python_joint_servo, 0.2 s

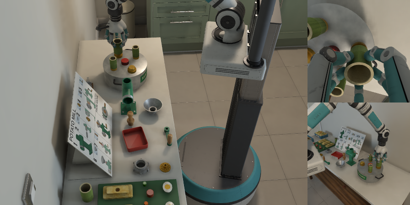R joints 9 44 93 0 43 98, 631 -93 190, 0 0 -100, -31 -95 0, 42, tips 0 -28 147, 28 -9 146, 17 24 146, -17 24 147, -28 -9 147. Torso joints 835. Base. Camera 154 1493 1380, 12 -70 -71, -98 -18 1
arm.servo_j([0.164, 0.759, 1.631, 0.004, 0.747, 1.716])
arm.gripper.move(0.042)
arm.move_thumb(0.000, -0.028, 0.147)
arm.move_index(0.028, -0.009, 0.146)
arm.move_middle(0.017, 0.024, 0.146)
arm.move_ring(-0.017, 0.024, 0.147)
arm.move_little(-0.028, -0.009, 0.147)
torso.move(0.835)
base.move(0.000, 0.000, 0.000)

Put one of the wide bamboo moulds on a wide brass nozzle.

arm.servo_j([0.163, 0.776, 1.628, 0.005, 0.732, 1.716])
arm.gripper.move(0.028)
arm.move_thumb(0.000, -0.019, 0.143)
arm.move_index(0.017, -0.005, 0.141)
arm.move_middle(0.011, 0.015, 0.141)
arm.move_ring(-0.010, 0.012, 0.141)
arm.move_little(-0.016, -0.003, 0.141)
